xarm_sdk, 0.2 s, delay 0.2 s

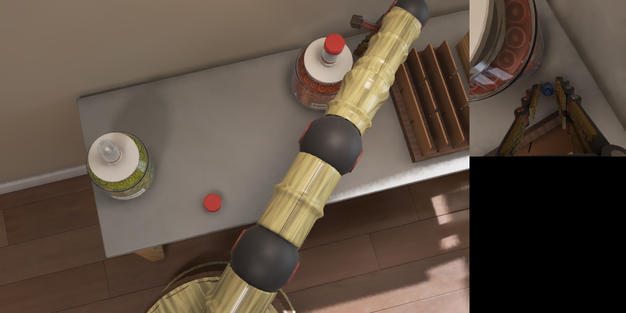R 463 -690 60, 11 11 -99, 69 -73 -1, 29. Camera 96 -102 1486, 21 -12 -97, -49 -87 0
arm.set_servo_cartesian([462.7, -690.4, 60.2, -179.6, -8.9, 43.2])
arm.set_gripper_position(189)

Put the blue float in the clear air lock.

arm.set_servo_cartesian([462.7, -690.3, 60.6, -179.6, -8.9, 43.2])
arm.set_gripper_position(0)
